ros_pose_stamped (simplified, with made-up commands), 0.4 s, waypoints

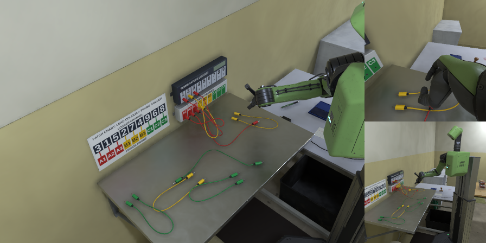R 332 -472 102, 45 -29 -84, -58 -81 -3, 10, tips 17 29 107, 17 64 108, 7 44 74, -10 40 66. Base. Camera 408 735 1030, 17 -74 -65, -98 -15 -8
pose: {position: {x: 0.3319, y: -0.4719, z: 0.1023}, orientation: {x: 0.913, y: -0.297, z: 0.269, w: 0.071}}
gripper: {position: 0.0098}
thumb: {thumb_x: 0.0175, thumb_y: 0.0295, thumb_z: 0.1069}
index: {index_x: 0.0175, index_y: 0.0645, index_z: 0.1081}
middle: {middle_x: 0.0067, middle_y: 0.0439, middle_z: 0.0741}
ring: {ring_x: -0.0103, ring_y: 0.0398, ring_z: 0.0663}
base: {forward: 0.0000, left: 0.0000, turn_left: 0.000}

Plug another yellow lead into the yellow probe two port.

pose: {position: {x: 0.3320, y: -0.4712, z: 0.1031}, orientation: {x: 0.915, y: -0.293, z: 0.270, w: 0.070}}
gripper: {position: 0.0093}
index: {index_x: 0.0172, index_y: 0.0644, index_z: 0.1080}
middle: {middle_x: 0.0066, middle_y: 0.0440, middle_z: 0.0743}
ring: {ring_x: -0.0104, ring_y: 0.0402, ring_z: 0.0659}
base: {forward: 0.0000, left: 0.0000, turn_left: 0.164}
